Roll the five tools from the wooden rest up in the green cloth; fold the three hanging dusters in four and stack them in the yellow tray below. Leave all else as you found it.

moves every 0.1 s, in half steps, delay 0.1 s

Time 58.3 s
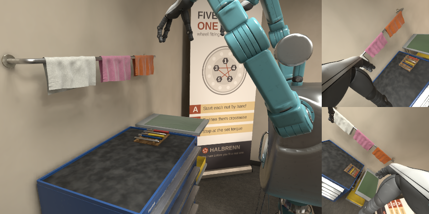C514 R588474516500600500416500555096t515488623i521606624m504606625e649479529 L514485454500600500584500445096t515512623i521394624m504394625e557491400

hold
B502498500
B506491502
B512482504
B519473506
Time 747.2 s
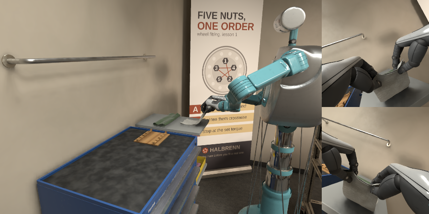C514 R579587602436575483425444535000t514543622i522552625m504553624e691580638 L572587585471575559576556466000t516460624i522447625m504449624e589534484

R501442502492500482500i497483492 L498440501492500482500t502480492m501505498
R501440502492500482500 L501440502492500482500t502480491i498515493
R503440501492500482500 L503440501493500484500t502479491i496515493
R503440501493500484500i495485493 L503442501493500484500t502478490i495516493m500506497e491440495
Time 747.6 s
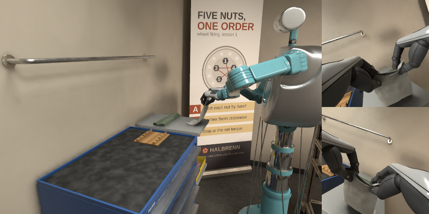C514 R580574602447582478418457538000t514544622i526550625m504553624e682576641 L572574585482582555582543463000t515458623i524448625m505449624e586523482

R504444500493500484500 L504444500493500484500t503478490
R508448503493500485500t504521490e458476508 L505448498493500484500t504477489i500519491m500506497
R514456502494500487500i501482492e467478509 L511456495492500486500t504476489i501520491
R518464501494500487500e474482505 L515464493492500488500m500507497
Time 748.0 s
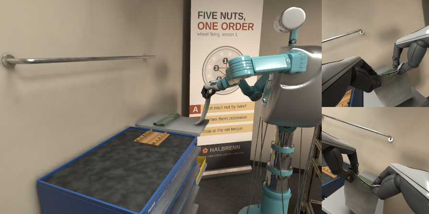C514 R582564602456586473414468539000t511545622i518552625m503554624e673572643 L575563585492586551586532461000t515458623i520447626m504449624e585512481

R522474499495502489500e481484511 L519476494493500490500
R525486497496502491500 L523486492496498491500m501506497
R526500499m501492496 L525500493498498495500t503475489
R526512499498500496500 L525514491498500496500
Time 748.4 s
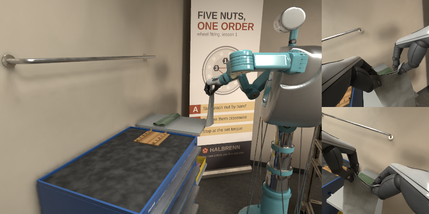C514 R588560600461588471412475540000t511544622i519552625m503554625e671570644 L580560584497587548588525460000t516458623i521447626m504450624e585508481

R524526500500500496500 L522526495498500496500
R522534499 L517534494
R514542502499502498500 L514544496
R510550502 L508552499e498528510
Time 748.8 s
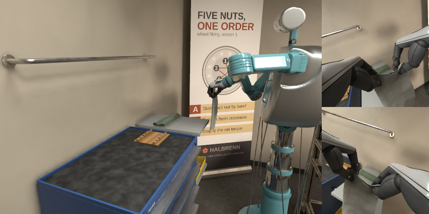C514 R592567600463588471411477540000t511544622i519552625m503554625e677573644 L585566583498588548588524460000t516458624i521446626m505450624e585513482

R506556504 L504558498m500507496
R504560505 L502560499
R504562505501500502500 L502562499
R504560505e536510508 L502560499
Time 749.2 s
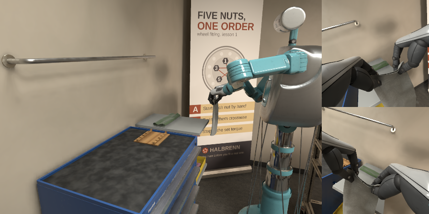C514 R593578600463588470411477540000t511544622i519552625m503554625e685576644 L586578583498588548588523460000t516458624i521446626m504450624e585520484

R502556505 L502556499
R502550505 L500550500499500503500e503528512
R502542505 L500542500e502522510
R504534505 L500534500e503520507
